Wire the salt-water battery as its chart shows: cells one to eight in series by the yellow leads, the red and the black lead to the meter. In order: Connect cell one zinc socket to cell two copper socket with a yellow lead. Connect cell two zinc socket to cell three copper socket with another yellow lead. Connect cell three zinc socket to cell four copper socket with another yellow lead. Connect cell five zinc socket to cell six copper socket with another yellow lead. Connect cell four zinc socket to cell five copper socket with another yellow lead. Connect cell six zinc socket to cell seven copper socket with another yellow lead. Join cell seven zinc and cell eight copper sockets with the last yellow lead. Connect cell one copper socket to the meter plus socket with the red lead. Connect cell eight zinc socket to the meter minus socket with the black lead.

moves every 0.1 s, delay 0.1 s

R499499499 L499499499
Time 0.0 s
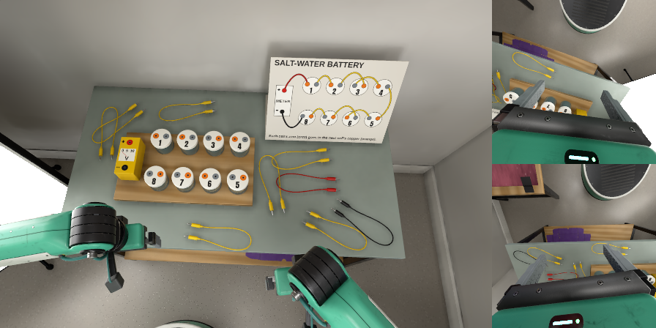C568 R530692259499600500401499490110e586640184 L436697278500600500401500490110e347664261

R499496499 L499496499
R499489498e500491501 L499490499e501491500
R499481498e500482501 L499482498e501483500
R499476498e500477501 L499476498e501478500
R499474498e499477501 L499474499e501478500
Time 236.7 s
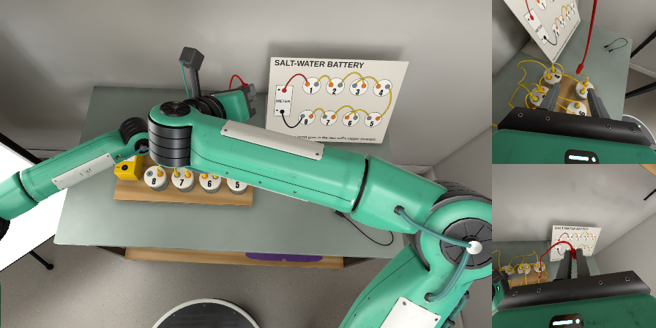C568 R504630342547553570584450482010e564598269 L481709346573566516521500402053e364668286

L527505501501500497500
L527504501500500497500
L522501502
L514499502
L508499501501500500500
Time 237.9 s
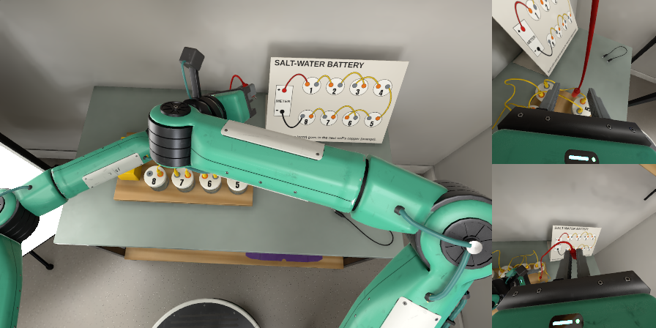C568 R504630342547553570585450482010e564598269 L495712348576563516521500402053e375671289

L503501499
hold
L500499499
L499499499500500500460
L500499499500500500460
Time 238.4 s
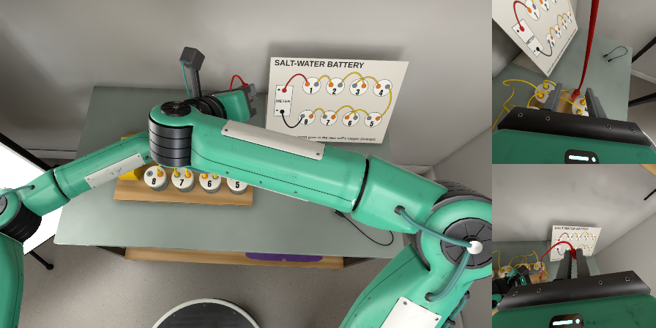C568 R504630342547553570585450482010e564598269 L496712348576563516521500402045e376671289

L500499499500500500476
hold
hold
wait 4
R499500499 L498499499
R495505501501499501500 L492499500500498500500
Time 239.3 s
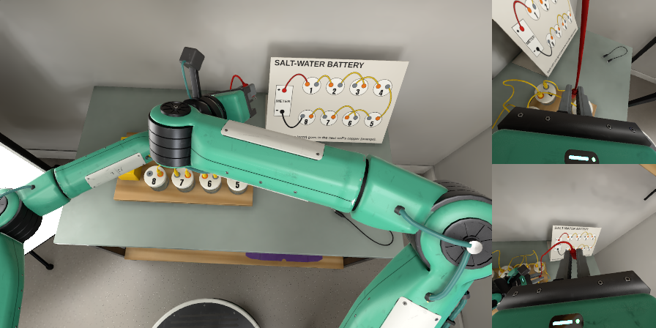C568 R504630342547553570585450482010e564598269 L496712349576563516521500402010e376671289

R490511505501499503500 L484499502500497500500
R482522510501498505500 L471500506500494500500
R475532514501496506500 L459502510500491500500
R472538517501496507500 L451503512500490500500
R471539518501496508500e485521520 L449504511500490501500
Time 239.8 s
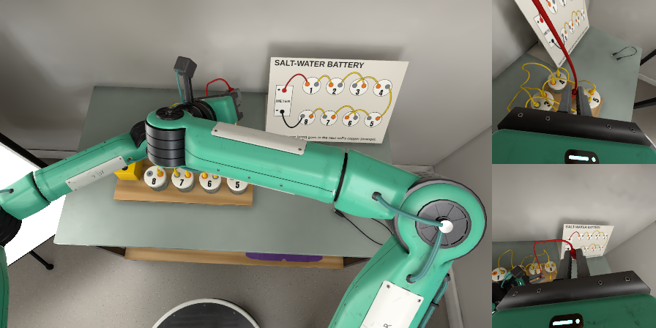C568 R496643348540556573589457485010e561603274 L482713352573564525532500405010e366670286

R471540518501495508500 L449504511500490501500
R470540517502495508500 L450504511500490500500
R471539517501495508500 L450504512500489500500e472495486
R471536517501495508500 L449504512500489501500
R472529518501496509500 L449504512500490501500
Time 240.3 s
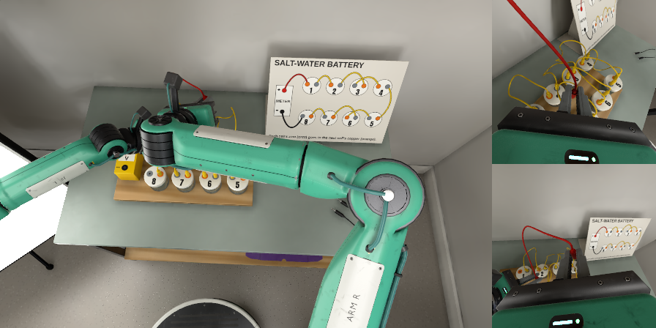C568 R478667360524560577596472492010e551619286 L450716360565564540552500415010e345667277

R471523518501496509500 L449505512499490501500
R471520518501495508500e483518511 L451506511499489501500
R472517518501495508500 L454507510500490501500
R472515518500495508500 L457510510500491500500
R472516518500496508500 L460513510500491500500
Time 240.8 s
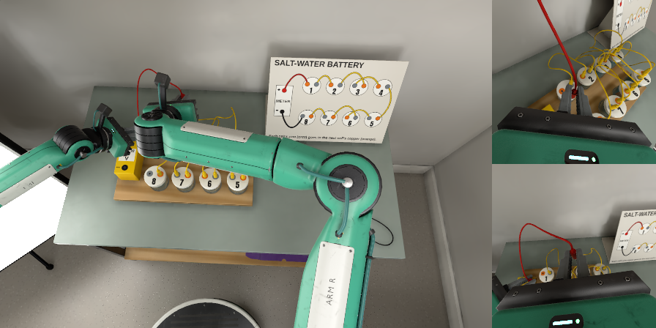C568 R461679370508562578599488500010e541629292 L423721367556565551567500426010e334668268

R473515517500496508500 L464515508500492501500
R475514516500496508500 L469516507500494501500
R482510512501497506500 L480518504500496500500
R489506507501497504500 L491519501500497500500
R496501503 L497515500
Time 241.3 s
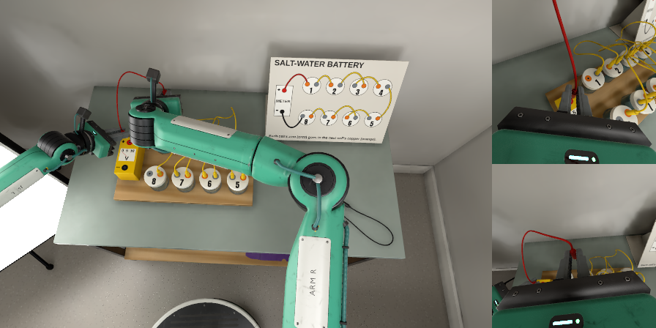C568 R449686378496562579600499506010e534638295 L409731371550566556575500434010e330672264

R500499500 L501509499
hold
L501500498
hold
hold
hold
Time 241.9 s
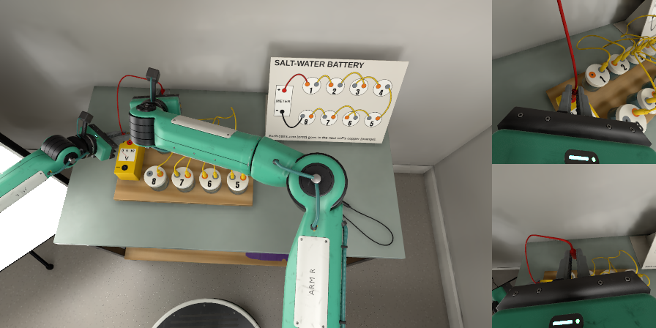C568 R449686379495562579600500506010e534638295 L409734371550566556575500434010e331673264

hold
R502498499 L502498499
L503498499e503497503
R502498499 L503498499
R502499499
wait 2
L501502498
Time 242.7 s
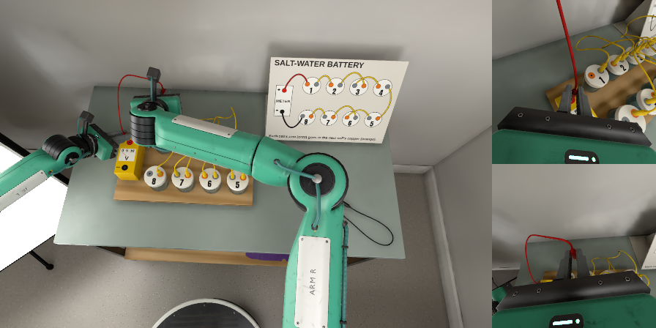C568 R449686379495562579600500506010e534638295 L409734371550566556575500434010e331672265

L500505498
L500507498
L501507499
L501506499
L501504499
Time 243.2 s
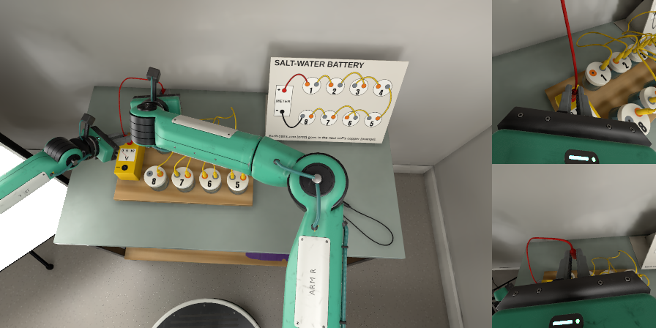C568 R449686379495562579600500506010e534638295 L409737371550566556575500434010e331674265

L501503499
hold
hold
hold
L501505499
L501509499
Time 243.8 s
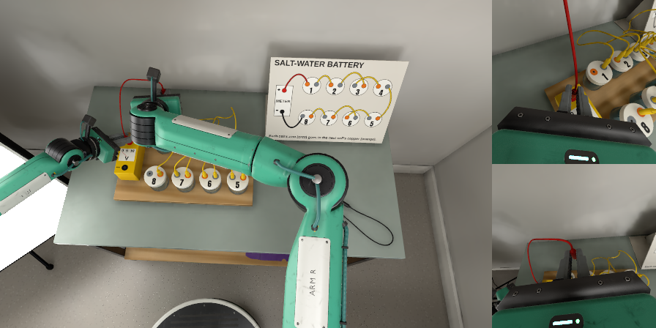C568 R449686379495562579600500506010e534638295 L409738371550565557575500434010e332675265

L501511499
L501511499
L501511499
hold
hold
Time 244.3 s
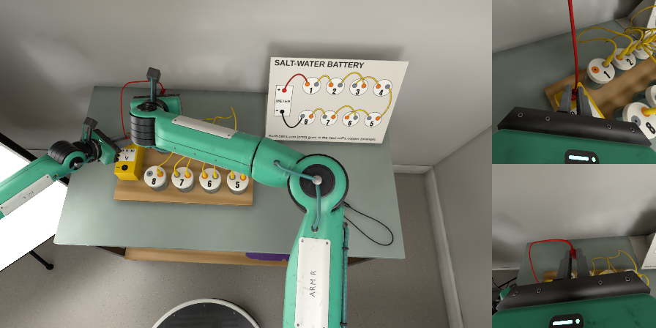C568 R449686379495562579600500506010e534638295 L409741371550565557575500434010e332676265

hold
hold
L501502498
L501498498
L501497498
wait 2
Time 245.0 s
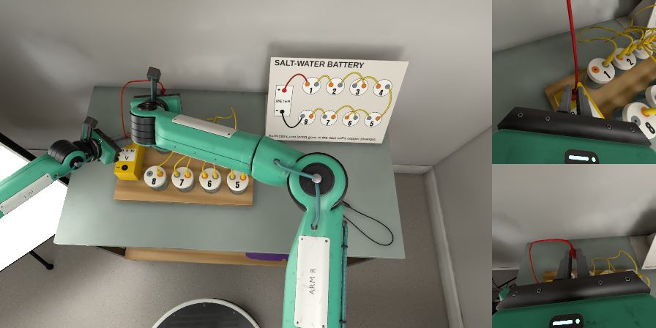C568 R449686379495562579600500506010e534638295 L409741371550566556575500434010e332676265

hold
hold
L501497498500500500510
L501497498500500500509
hold
hold
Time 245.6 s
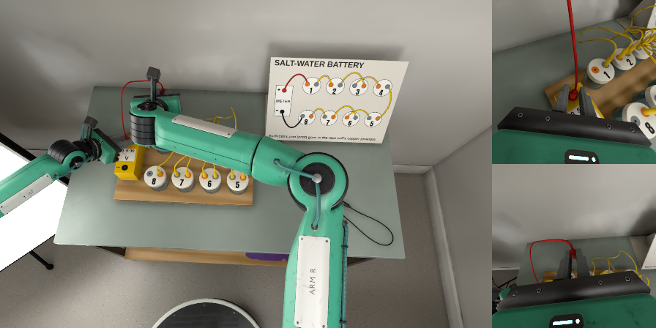C568 R449686379495562579600500506010e534638295 L409740371550566557575500434019e332676265

L501499499
L500498498
L498495495500500501503
L492487489
R499501499500501500500 L486478483
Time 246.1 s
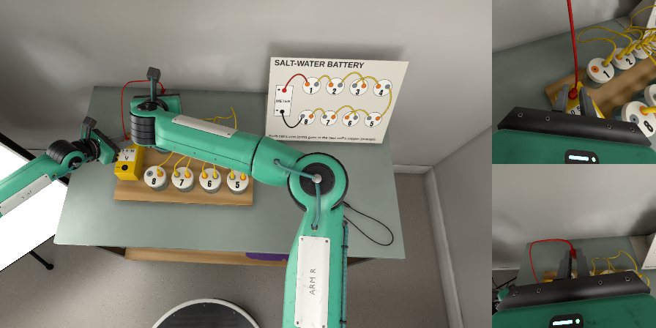C568 R449686379495562579600500506010e534638295 L408739369550566556575500434022e329674263

R493509501500504500500 L478473478
R485518504500508500500e468512504 L472472474500499500507
R477528507500512500500e451518504 L468479474500498499500
R472536508500515500500 L468487476
R470539507500515500500 L478493484500499500500
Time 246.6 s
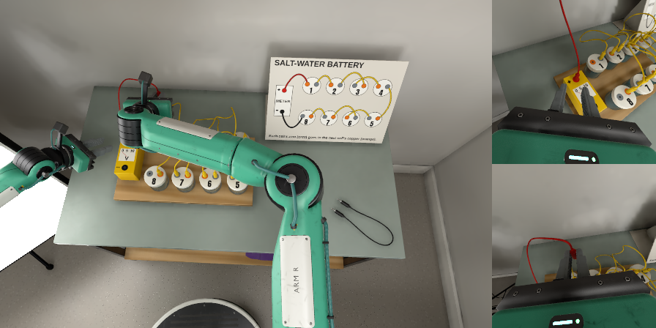C568 R443694381504562578600500495010e522642297 L395727358549566558576500435029e318668251

R473539505501514500500 L491497492
R482538499501511501500 L499498496
R490537492501506501500
R496535487
R499533485500501500500
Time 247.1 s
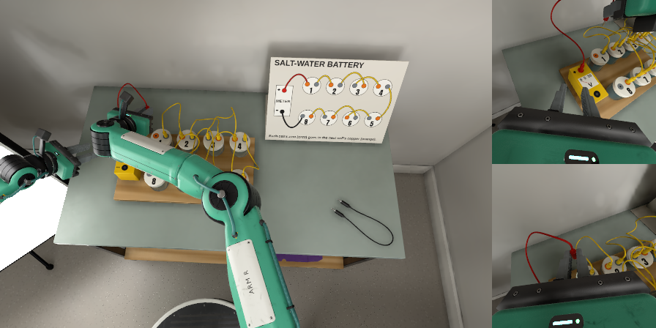C568 R430716383522562576596500473010e496659293 L388726354548566558577500436029e313667245

R500531486
R501527489
R501518493
R501510496
R501503498
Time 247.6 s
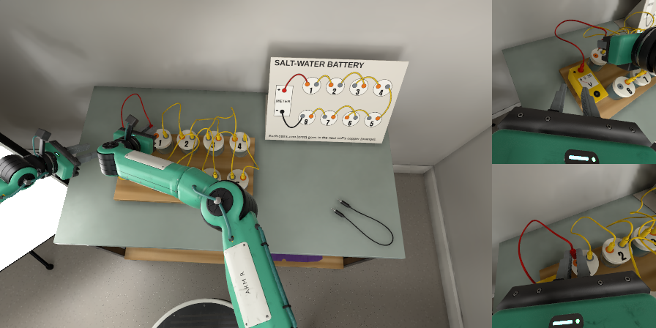C568 R429732377522562575596500472010e494668292 L388726354548566558577500436029e313667245

hold
hold
hold
hold
R501502498
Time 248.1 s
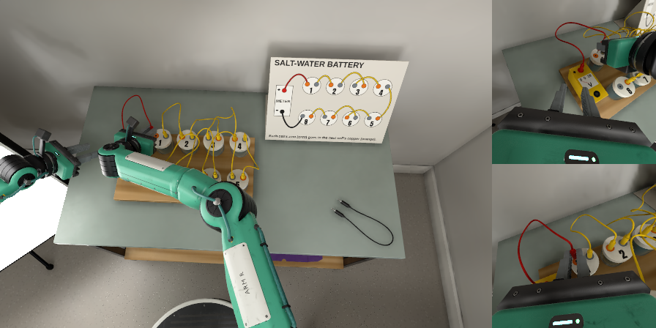C568 R429733377522562575596500472010e494668292 L388726354548566558577500436029e313667245

R501505498
R501507498
R501508499
R501506499
R501504499
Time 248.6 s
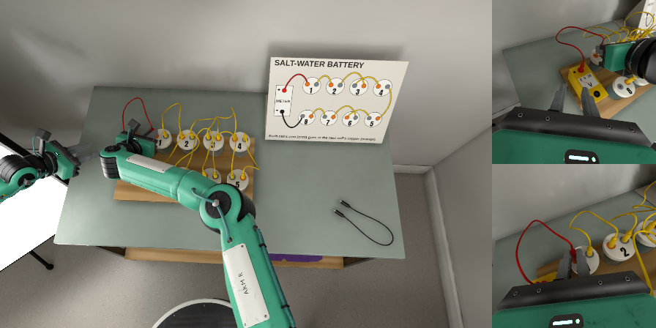C568 R430737377522562575596500472010e493670292 L388726354548566558577500436029e313667245

hold
hold
hold
R501505499
R501508499
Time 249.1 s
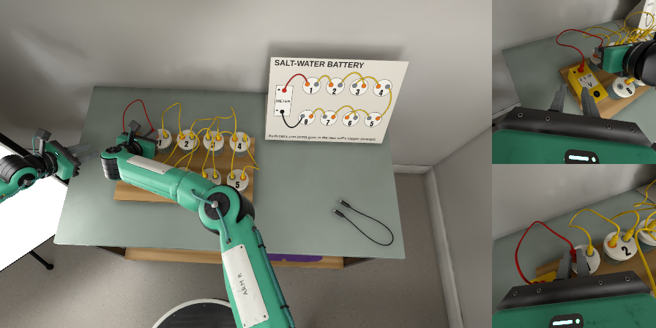C568 R429738377522562576596500472010e493671291 L388725354548566558577500436029e313667245

R501511499
R501510499
R501510499
hold
hold
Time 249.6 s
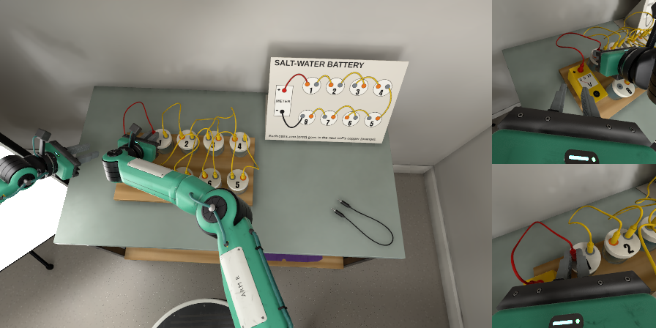C568 R429741377523561576596500472010e491673290 L388725353548566558577500436029e314667245

hold
R502502499
R502498499
hold
hold
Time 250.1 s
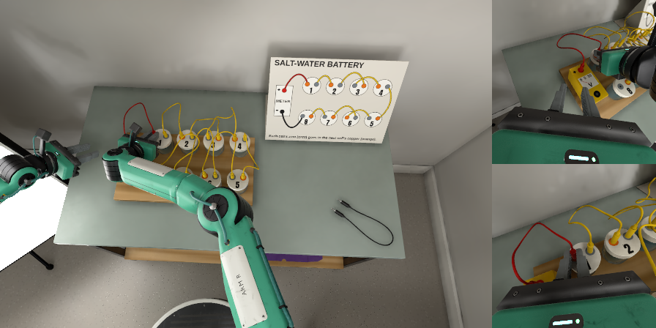C568 R429741377522562575596500472010e492673291 L388726354548566558577500436029e314667245

hold
hold
hold
R501498499500500500510
R501498499500500500509
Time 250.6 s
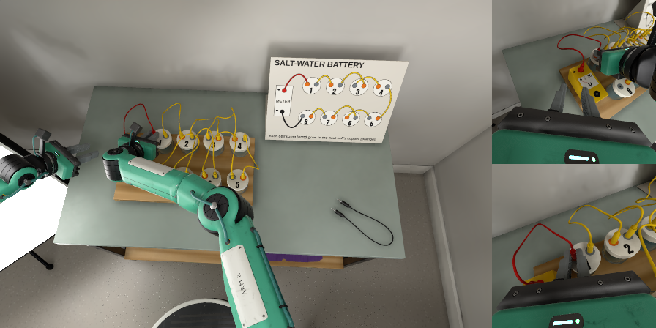C568 R430741377522562575596500472021e492673291 L388726354548566558577500436029e313667245

R501498498
hold
hold
R500497496
R499494493500500500503
R498484488
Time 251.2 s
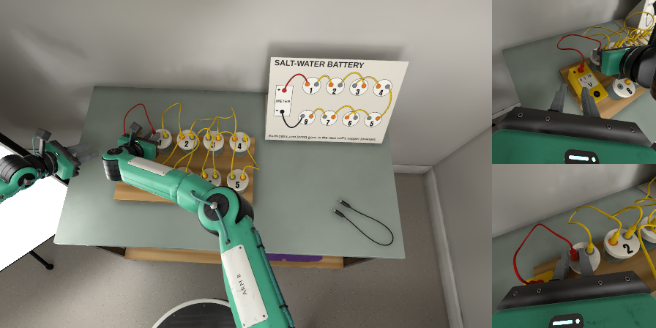C568 R429740376522562575596500472019e493672291 L388726354548566558577500436029e313667245

R497472485500500500503
R498457486
R500446490500500500503e509465505
R500441493
R500442494
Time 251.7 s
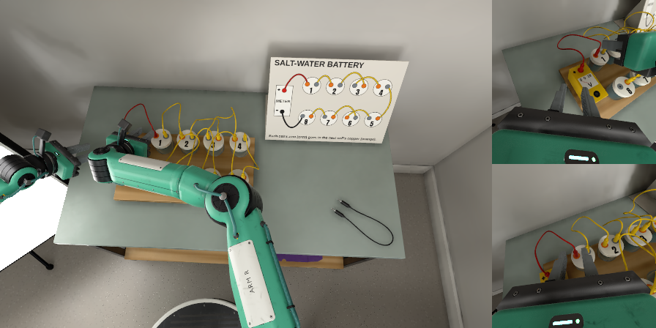C568 R428722370522562576596500472029e497660294 L388726354548566558577500436029e313667245

R500456495
R500472496
R501486498
hold
hold
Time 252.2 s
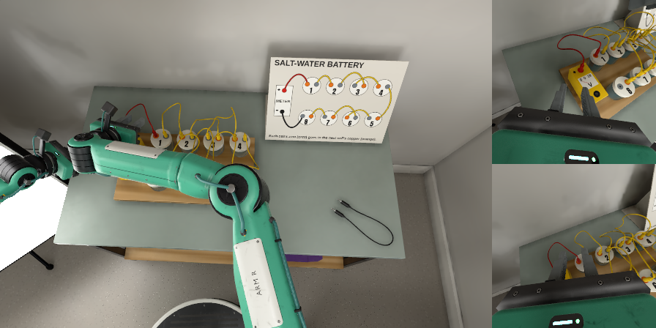C568 R427702368522562575596500472029e500648294 L388726354548566558577500436029e313667245

hold
B500500495
B501500486
B502501476
B502501467
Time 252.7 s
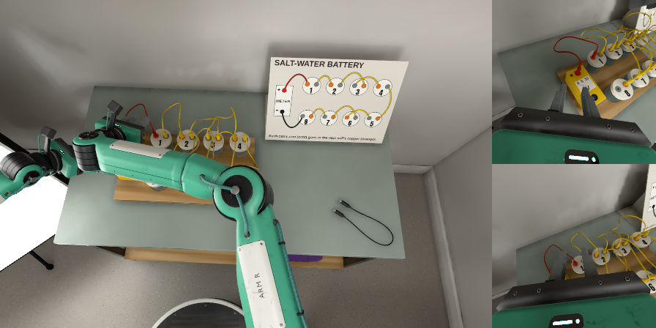C568 R435702370525562574595500468029e505648293 L395725357551566556574500433029e316667251

B503501458
B503502450
B504502442
B504502435
B505502430
